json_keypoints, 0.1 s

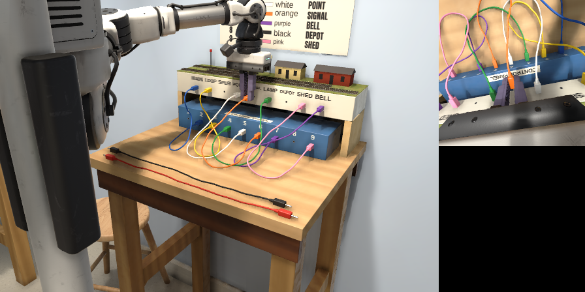R 838 43 136, 0 0 -100, -2 100 0, 11. Base. Camera -59 -447 407, 77 50 -38, 55 -84 1
{"arm": {"points": [837.3, 43.9, 255.9, 838.0, 28.0, 136.0, 837.4, 58.8, 135.8]}, "base": [0.0, 0.0, 0.000]}

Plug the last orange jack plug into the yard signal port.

{"arm": {"points": [843.7, 44.8, 251.1, 845.0, 34.3, 131.1, 844.7, 54.3, 131.0]}}
